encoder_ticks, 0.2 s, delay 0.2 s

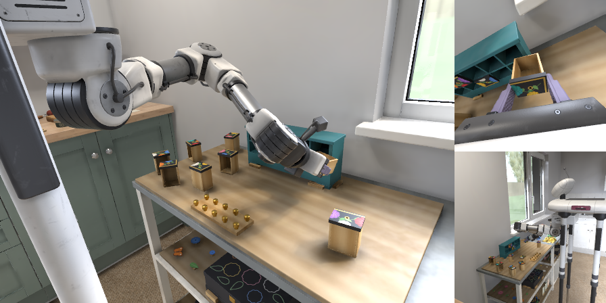R joints -22 98 115 134 -29 -97 -111, 676 -195 132, 83 6 -55, -6 -98 -20, 59. Torso joints 651. Base. Camera 99 -490 427, 63 69 -36, 71 -70 -8
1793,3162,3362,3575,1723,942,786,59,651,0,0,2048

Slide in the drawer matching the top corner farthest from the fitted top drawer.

1738,3145,3465,3606,1973,916,639,44,652,0,0,2048
